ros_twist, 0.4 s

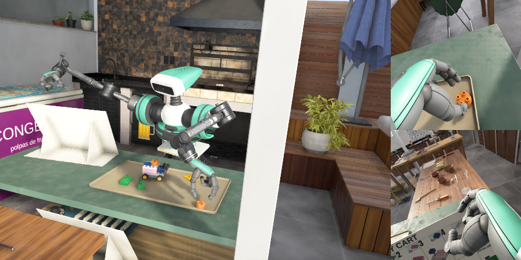R 580 -421 339, 20 80 -57, 97 -25 -1, 22, tips 16 21 106, 17 73 107, 6 44 74, -10 40 66, -22 39 59. L 617 509 56, 23 12 -97, 51 -86 1, 42, tips 15 -18 124, 24 -75 125, 6 -75 125, -10 -40 66, -22 -39 60. Base. Camera 1514 989 568, -83 -49 -25, -52 85 7

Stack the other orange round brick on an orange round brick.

right_twist: {linear: {x: 0.000, y: 0.000, z: 0.000}, angular: {x: 0.00, y: 0.00, z: 0.00}}
right_gripper: {position: 0.023}
right_thumb: {thumb_x: 0.000, thumb_y: 0.000, thumb_z: 0.000}
right_index: {index_x: 0.000, index_y: 0.000, index_z: 0.000}
right_middle: {middle_x: 0.000, middle_y: 0.000, middle_z: 0.000}
right_ring: {ring_x: 0.000, ring_y: 0.000, ring_z: 0.000}
right_little: {little_x: 0.000, little_y: 0.000, little_z: 0.000}
left_twist: {linear: {x: 0.004, y: -0.008, z: -0.059}, angular: {x: 0.00, y: 0.00, z: 0.00}}
left_gripper: {position: 0.042}
left_thumb: {thumb_x: 0.000, thumb_y: 0.000, thumb_z: 0.000}
left_index: {index_x: 0.000, index_y: 0.000, index_z: 0.000}
left_middle: {middle_x: 0.000, middle_y: 0.000, middle_z: 0.000}
left_ring: {ring_x: 0.000, ring_y: 0.000, ring_z: 0.000}
left_little: {little_x: 0.000, little_y: 0.000, little_z: 0.000}
cmd_vel: {linear: {x: 0.000, y: 0.000}, angular: {z: 0.000}}
